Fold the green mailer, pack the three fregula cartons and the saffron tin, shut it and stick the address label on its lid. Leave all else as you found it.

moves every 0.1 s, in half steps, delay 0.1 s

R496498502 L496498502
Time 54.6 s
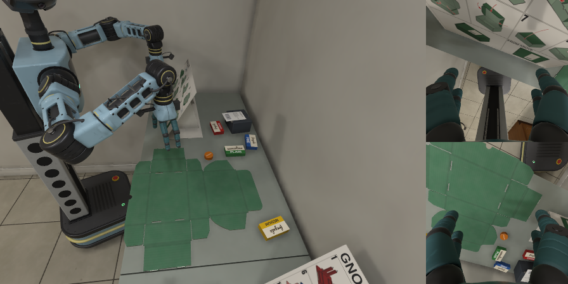C541 R468621396500600500450500587112t519434631i519566631m481566631r481434631e412598355 L439626509500600500550500413112t519566631i519434631m481434631r481566631e375581551

R496496502 L496496502
R498488501e501488502 L496490502e501490497
R498478501e500478500 L497478499e501480497
R498466501e500466500 L497466499e501468497
R496454500e501456502 L496456500e503458497
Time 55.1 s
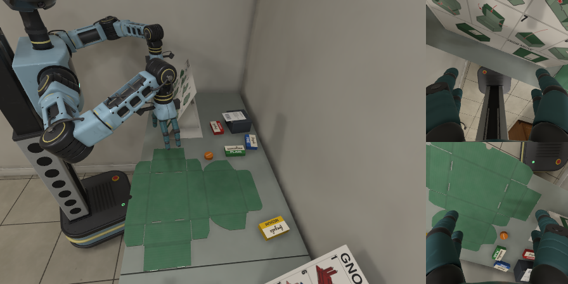C541 R468618396500600500450500587112t519434631i519566631m481566631r481434631e412595355 L439623509499600500550500413112t519566631i519434631m481434631r481566631e375578551

R496444500e503450501 L496446502e501450497
R496436502e503444503 L496438502e501446497
R496438502e503442503 L498438501e503444497
R496440502e503442501 L498440501e503444497
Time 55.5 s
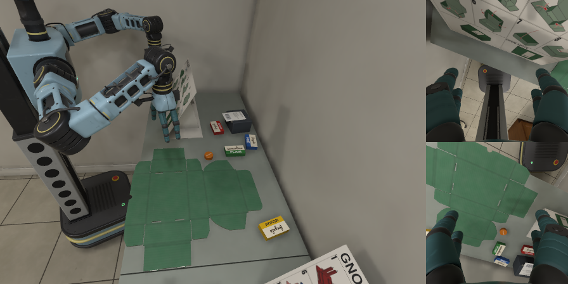C541 R468609396500600500450500587112t519434631i519566631m481566631r481434631e413586355 L439614509499600500550500413112t519566631i519434631m481434631r481566631e375569551

R498440501e503442501 L498440501e501444497
R497442499e500442500 L496442502e501444497
R496444500e500444500 L496444502e501446497
R496448502e500446500 L496448502e501450497
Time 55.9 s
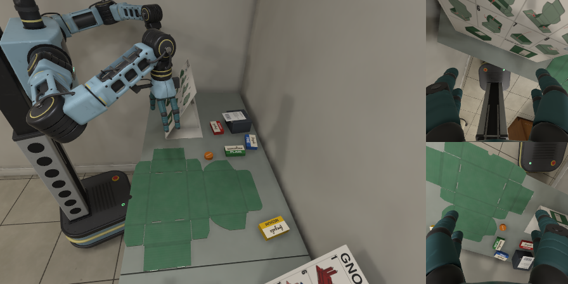C541 R468599396500600500450500587112t519434631i519566631m481566631r481434631e413576355 L439604509499600500550500413112t519566631i519434631m481434631r481566631e375559550

R496450502e503450501 L496450502e501452497
R498452501e503452501 L496452500e501454497
R496452502e503454501 L496454500e501454497
R496454502e500454500 L497456499e502456499
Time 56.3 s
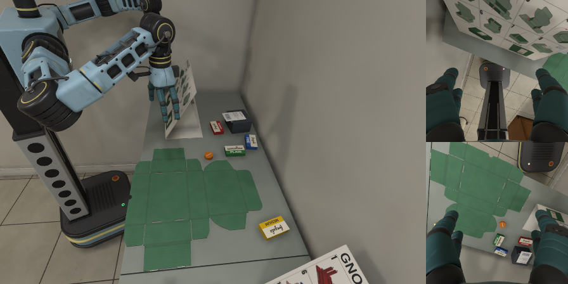C541 R468590396500600500450500587112t519434631i519566631m481566631r481434631e413568355 L439595509499600500550500413112t519566631i519434631m481434631r481566631e375550550

R496448502e501450502 L498450501e503452497
R496446502e501446502 L496446502e501450497
R496448500e500448500 L496448502e501452497
R496454500e500452500 L496454502e502454499
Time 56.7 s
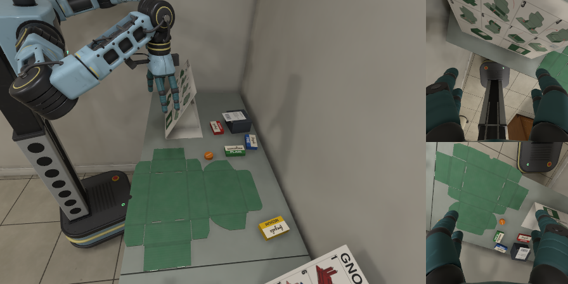C541 R468581396500600500450500587112t519434631i519566631m481566631r481434631e413559355 L439586509499600500550500413112t519566631i519434631m481434631r481566631e375542550

R496448502e503450501 L496450502e501450497
R498448501e503450501 L496450502e501450497
R498452501e501450502 L496452502e501454497
R496454502e500452500 L496452500e503456497
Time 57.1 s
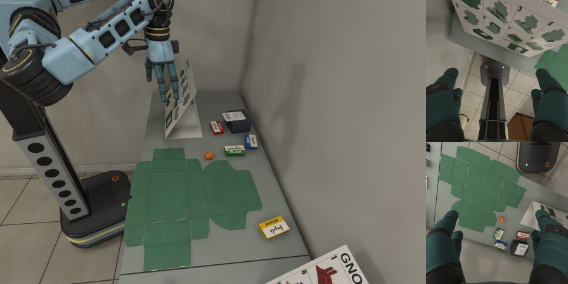C541 R468573396500600500450500587112t519434631i519566631m481566631r481434631e413551355 L439578509499600500550500413112t519566631i519434631m481434631r481566631e375533551

R496452502e500452500 L496452500e503454497
R496452502e500452500 L496454500e501454497
R496458500e500456500 L496460502e502458499
R496468500e497462499 L496470502e502464499
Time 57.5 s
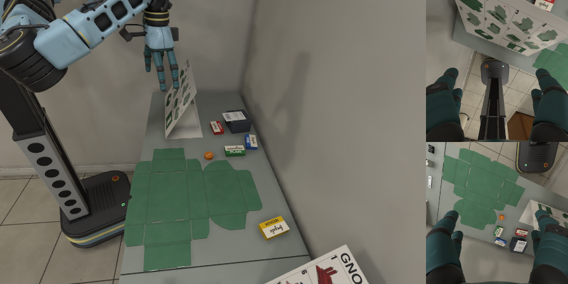C541 R468565396500600500450500587112t519434631i519566631m481566631r481434631e413543355 L439570508499600500550500413112t519566631i519434631m481434631r481566631e375525551

R496480502e497474499 L496480502
hold
hold
hold
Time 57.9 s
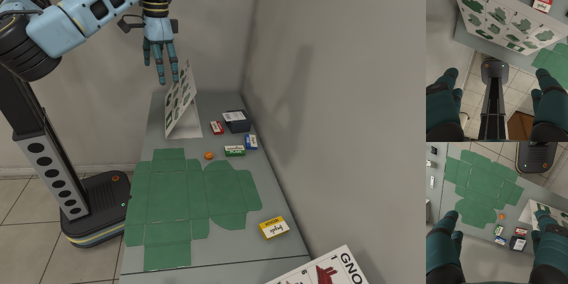C541 R468562396500600500450500587112t519434631i519566631m481566631r481434631e412539355 L439567509499600500550500413112t519566631i519434631m481434631r481566631e375522551

B500499499
B501496493
B503489482
B505481469
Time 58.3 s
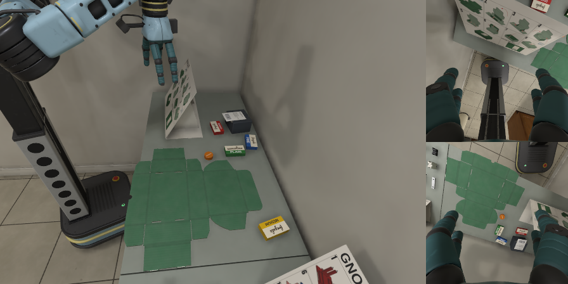C541 R467561392500600500452500588112t519434631i519566631m481566631r481434631e411540351 L441567505500600499547500412112t519566631i519434631m481434631r481566631e379522548

L503500492 B506474457
B507468447
B508463439
B508459432
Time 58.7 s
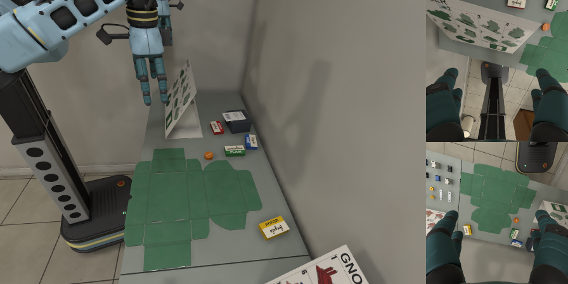C541 R466562361500600500467500594112t519434631i519566631m481566631r481434631e403540330 L457567476499600500533500406112t519566631i519434631m481434631r481566631e402522529

B508456427
B509454425
B509454425
B508456427
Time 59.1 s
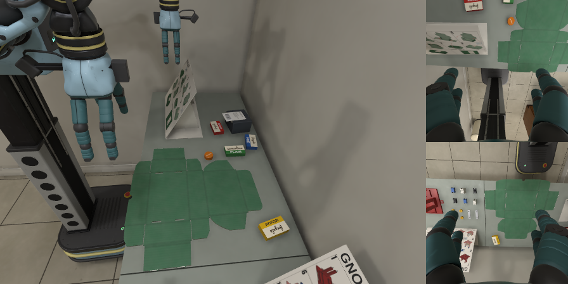C541 R453562317500600500489500599112t519434631i519566631m481566631r481434631e385540301 L471567431499600500511500401112t519566631i519434631m481434631r481566631e429522495

B508458430
B508461436
B507466444
B506472453
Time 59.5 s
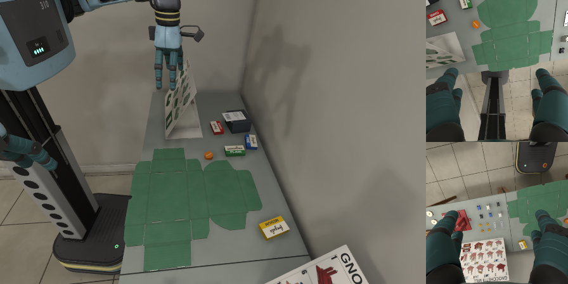C541 R434562282500600501509499600112t519434631i519566631m481566631r481434631e364540280 L474567390499600500491500400112t519566631i519434631m481434631r481566631e446522462

B505479464
B504486476
B502493489
hold
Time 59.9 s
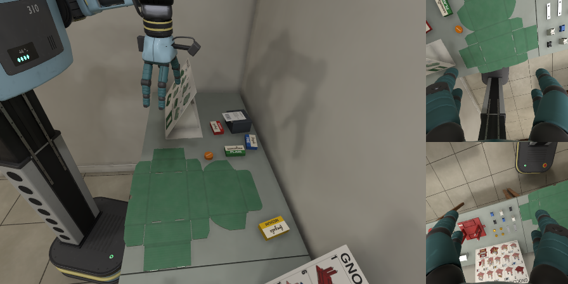C541 R424562269500600501517499599112t519434631i519566631m481566631r481434631e355539273 L473567374499600500483500401112t519566631i519434631m481434631r481566631e451522448

hold
hold
hold
hold
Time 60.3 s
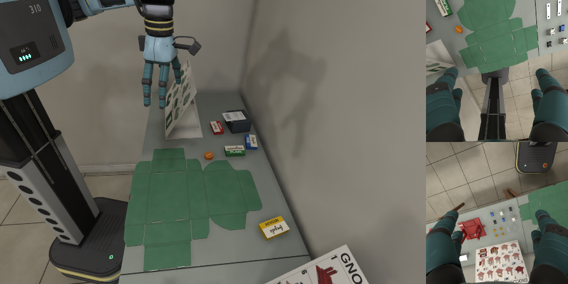C541 R425562270500600500516500599112t519434631i519566631m481566631r481434631e355539273 L473567375499600500483500401112t519566631i519434631m481434631r481566631e451522448

hold
hold
hold
hold
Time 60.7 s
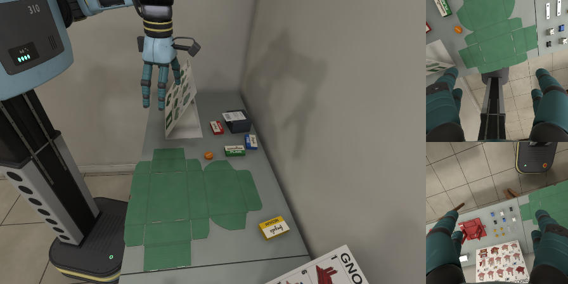C541 R425562270500600500516500599112t519434631i519566631m481566631r481434631e355539273 L473567375499600500483500401112t519566631i519434631m481434631r481566631e451522448

E511504
E537514
R497500501 E571526
E602537
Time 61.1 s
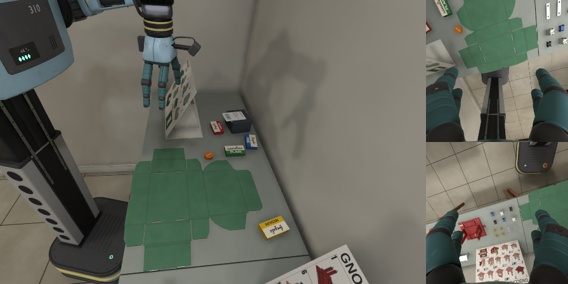C541 R425562270500600500516500599112t519434631i519566631m481566631r481434631e355539273 L473567375499600500483500401112t519566631i519434631m481434631r481566631e451522448

E621545
E626547
E614542
E588532
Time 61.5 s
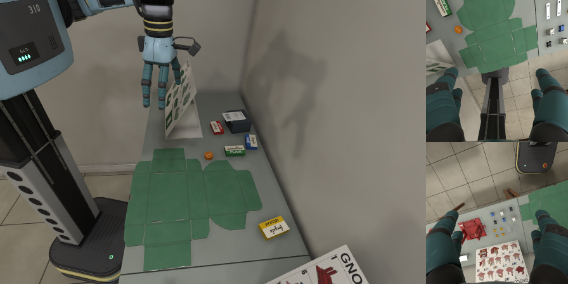C541 R425562270500600500516500599112t519434631i519566631m481566631r481434631e355540273 L473567375499600500483500401112t519566631i519434631m481434631r481566631e451522448

E552519
hold
hold
hold
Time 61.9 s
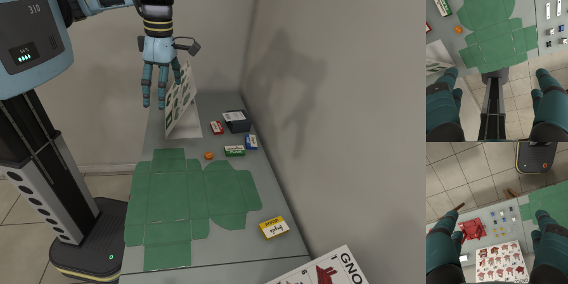C541 R425562270500600500516500599112t519434631i519566631m481566631r481434631e355540273 L473567375499600500483500401112t519566631i519434631m481434631r481566631e451522448

hold
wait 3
R496500501500502500500
R496508499502504500500
R495518497506508499500
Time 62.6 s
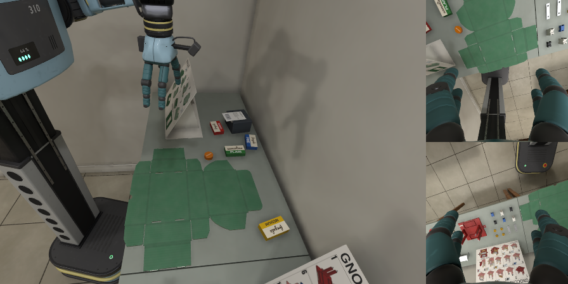C541 R424563269500600501517499598112t519434631i519566631m481566631r481434631e355540273 L473567375499600500483500401112t519566631i519434631m481434631r481566631e451522448

R494530493508514500500
R494542491511518501500e491522504
R492558492515522501500e491532504
R494570493518526500500e489544507
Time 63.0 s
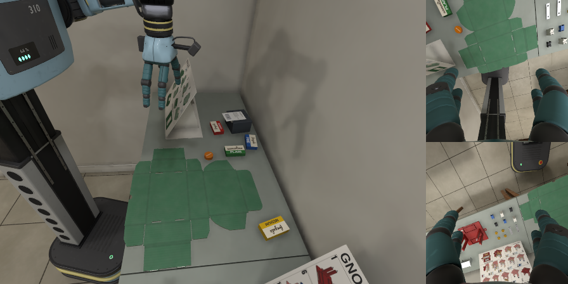C541 R424570268500600507527493596112t519434631i519566631m481566631r481434631e353543273 L473567375499600500483500401112t519566631i519434631m481434631r481566631e451522448

R496586499521528501500e490550509
R500600508525530500500e490554511
R505614521527530502500e493562514
R513624536532530503500e502568516
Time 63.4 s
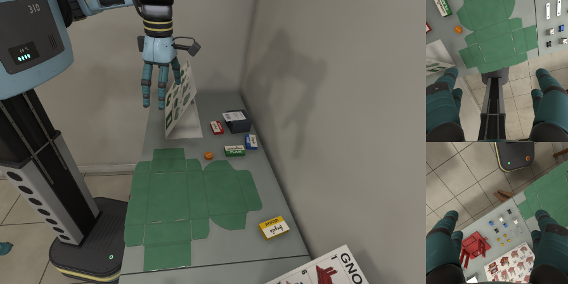C541 R424587268502598522544480588112t519434631i519566631m481566631r481434631e351553275 L473567375499600500483500401112t519566631i519434631m481434631r481566631e451522448

R523632558534528504500e511574520
R535638582534526506500e523584525
R547640608535522508500e535588533
R558636636535516508500
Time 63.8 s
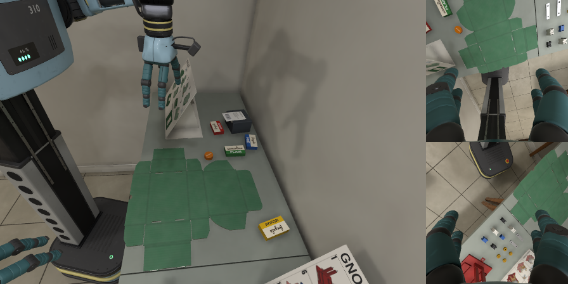C541 R430611281502591541558465574112t519434631i519566631m481566631r481434631e354567279 L473567375499600500483500401112t519566631i519434631m481434631r481566631e451522448

R569628664535510508500
R575614689533504508500e576580547
R576598710527496508500e587568551
R570580726520490507500e597554552
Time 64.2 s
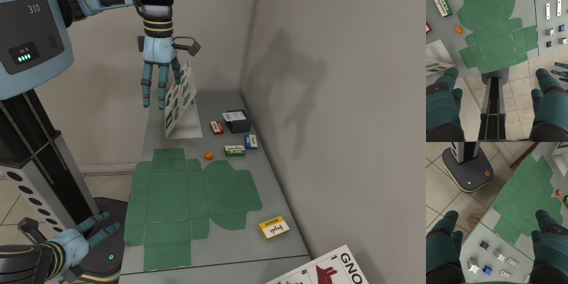C541 R442632312498581558563456564112t519434631i519566631m481566631r481434631e367581287 L473567375499600500483500401112t519566631i519434631m481434631r481566631e451522448

R562564734514484507500e607542556
R549548733507478504500e611528559
R534536722500472502500e616512560
R518530706491470498500e614498563
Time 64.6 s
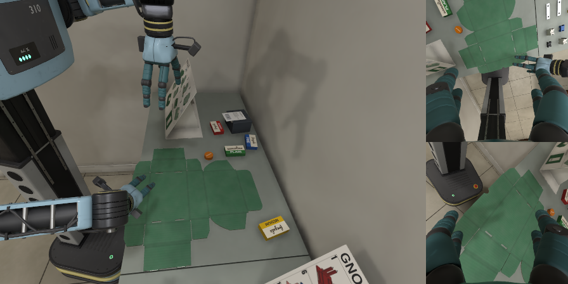C541 R452643352486577562557455569112t519434631i519566631m481566631r481434631e387587298 L473567375499600500483500401112t519566631i519434631m481434631r481566631e451522448

R506528682484470494500e612484563
R497528653477468491500e606472562
R493530621472470486500e599462560
R493534590467470483500e592454558
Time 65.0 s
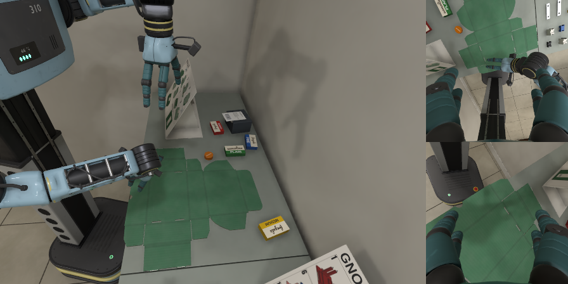C541 R452648381478585549541463583112t519434631i519566631m481566631r481434631e406583308 L473567375499600500483500401112t519566631i519434631m481434631r481566631e451522448

R498536558466472480500e583448554
R505536530464476478500e573446552
R512532507464478478500e561444547
R520528489466482478500e552446543
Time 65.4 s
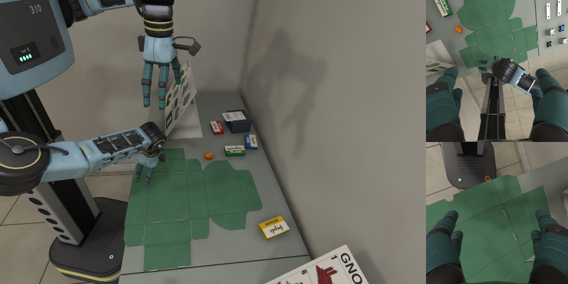C541 R453655388483595526523478595112t519434631i519566631m481566631r481434631e419574317 L473567375499600500483500401112t519566631i519434631m481434631r481566631e451522448

R527522477468484477500e544448538
R530516470472486478500e537452534
R529512468475488481500e528460528
R527506469480490484500e523468525
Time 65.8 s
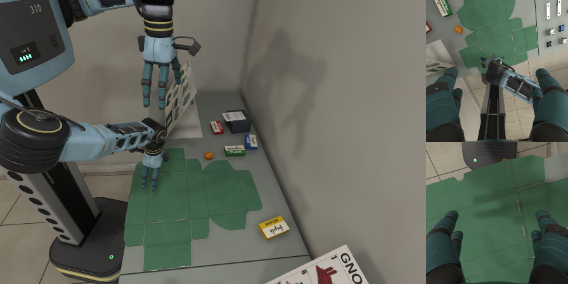C541 R459659383494599508512493599112t519434631i519566631m481566631r481434631e426565323 L473567375499600500483500401112t519566631i519434631m481434631r481566631e451522448

R523504476485494487500e515476519
R515500484489496490500e510484514
R506500492
R501498496
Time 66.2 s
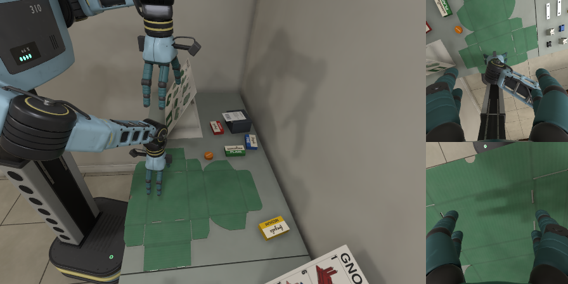C541 R462660379500600500509500600112t519434631i519566631m481566631r481434631e428562325 L473567375499600500483500401112t519566631i519434631m481434631r481566631e451522448

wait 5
R496498501
hold
R496498501
hold
hold
hold
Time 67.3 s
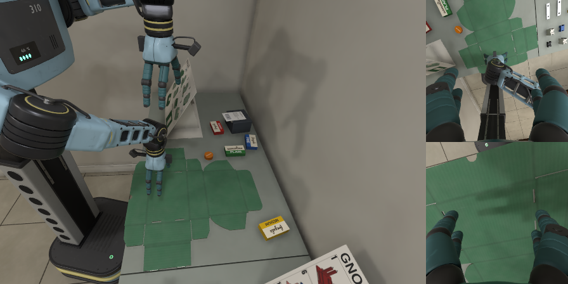C541 R462660379500600500509500600112t519434631i519566631m481566631r481434631e428562325 L473567375499600500483500401112t519566631i519434631m481434631r481566631e451522448

L493500498497502503500
L486504493490506509500e501504506
L474506486482510517500e502506516
L462504479469514526500e504506526
L450500471457516533500e506510540
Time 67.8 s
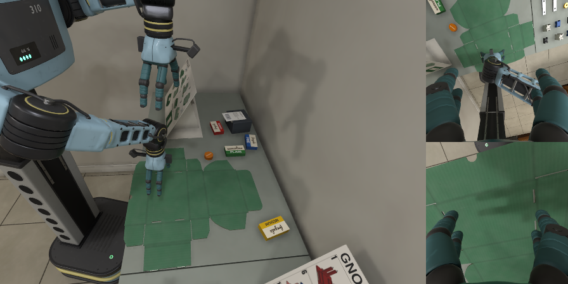C541 R462660379500600500509500600112t519434631i519566631m481566631r481434631e428562325 L471568373493600493479492402112t519566631i519434631m481434631r481566631e451522450

L439490463444516541500e506512548
L434472459431514546500e504512559
L437450454420506551500e502518567
L450426455410494553500e500524576
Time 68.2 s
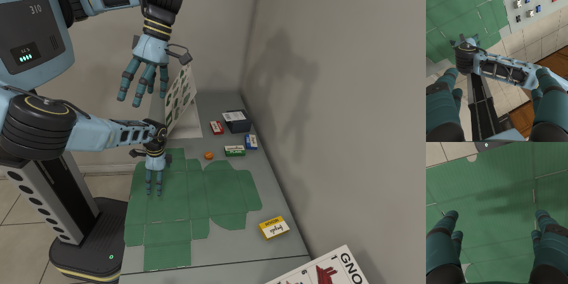C541 R462660379500600500509500600112t519434631i519566631m481566631r481434631e428562325 L460565366468587463477455414112t519566631i519434631m481434631r481566631e452524460

L476402461402478555500e496526583
L514386474400460555500e488528594
L561386495407438556500e482530595
L607400523419418555500e473534601
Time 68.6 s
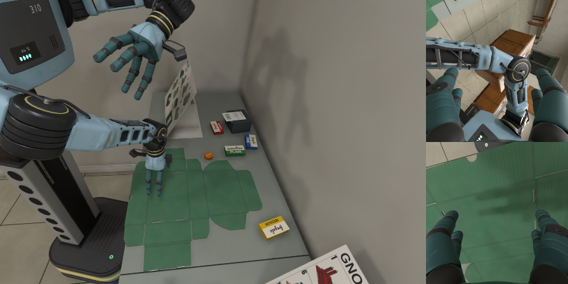C541 R462660379500600500509500600112t519434631i519566631m481566631r481434631e428562325 L457547358456540419508413452112t519566631i519434631m481434631r481566631e450527475

L647436554437402555500e468536596
L670488590459390558500e458536599
L675548624485386563500e451534594
L650610650509390572500
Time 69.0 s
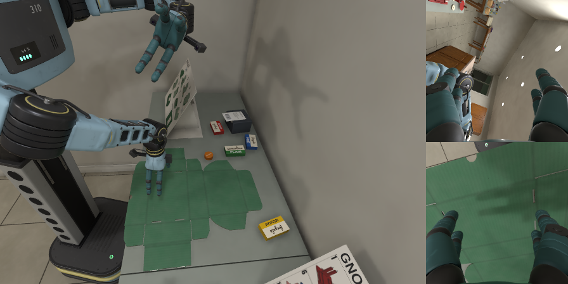C541 R462660379500600500509500600112t519434631i519566631m481566631r481434631e428562325 L483537367505500400551414503112t519566631i519434631m481434631r481566631e444532492

L605662668532402579500e439532587
Re501498504 L545696674546420586500e435526578
L476712669555442591500e435520572
L414706653558464595500e435516561
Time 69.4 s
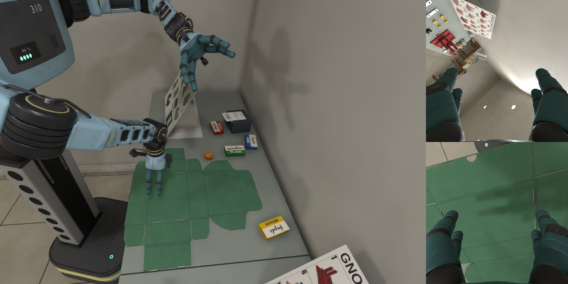C541 R462660379500600500509500600112t519434631i519566631m481566631r481434631e428562325 L502565397552531420577442527112t519566631i519434631m481434631r481566631e432538507

L366678632554484594500
L335644609545500592500
L323606585536512586500
L329572565525518578500
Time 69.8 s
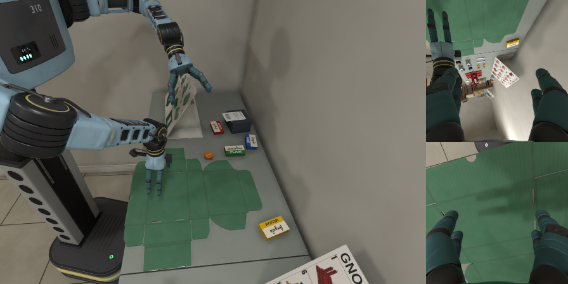C541 R462660379500600500509500600112t519434631i519566631m481566631r481434631e428562325 L480596420529575441595482525112t519566631i519434631m481434631r481566631e420540516

L347542548516520566500
L372522533509518553500
L404508521506516540500
L441502512504510524500
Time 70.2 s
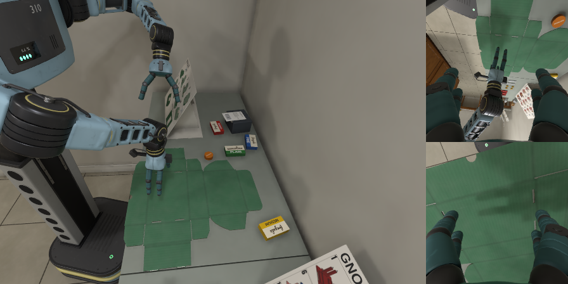C541 R462660379500600500509500600112t519434631i519566631m481566631r481434631e428562325 L454604429494584447598517515112t519566631i519434631m481434631r481566631e414540520

L470500505501506512500
hold
hold
hold
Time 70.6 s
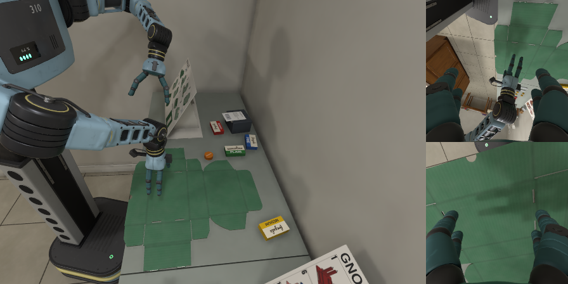C541 R462660379500600500509500600112t519434631i519566631m481566631r481434631e428562325 L448604430486584447596524511112t519566631i519434631m481434631r481566631e413541520

hold
hold
L495498497
L495496495
hold
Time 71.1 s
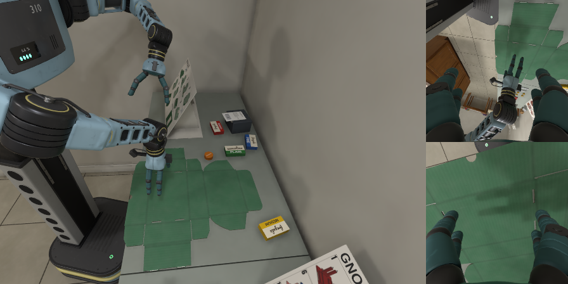C541 R462660379500600500509500600112t519434631i519566631m481566631r481434631e428562325 L448604430485584448596524511112t519566631i519434631m481434631r481566631e413541520

L495498497
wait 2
R498504499
R496526499
R491550498
